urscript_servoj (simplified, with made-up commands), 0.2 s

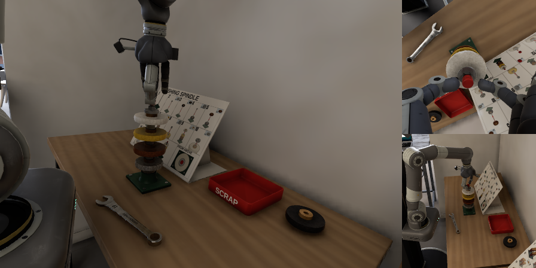R joints -22 2 27 109 -21 77 -45, 356 342 260, 2 7 -100, 31 95 7, 31, tips 0 -29 158, 30 123 159, 0 26 160, -30 123 159. Torso joints 630. Camera 199 -324 374, 42 86 -28, 91 -41 11
servoj([-0.3803, 0.0390, 0.4714, 1.9040, -0.3680, 1.3425, -0.7853])
rq_move(202)
set_thumb([0.000, -0.029, 0.158])
set_index([0.030, 0.123, 0.159])
set_middle([0.000, 0.026, 0.160])
set_ring([-0.030, 0.123, 0.159])
set_torso([0.630])

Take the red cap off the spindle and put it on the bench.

rq_move(219)
set_thumb([0.000, -0.024, 0.158])
set_index([0.030, 0.125, 0.156])
set_middle([0.000, 0.021, 0.160])
set_ring([-0.030, 0.125, 0.156])
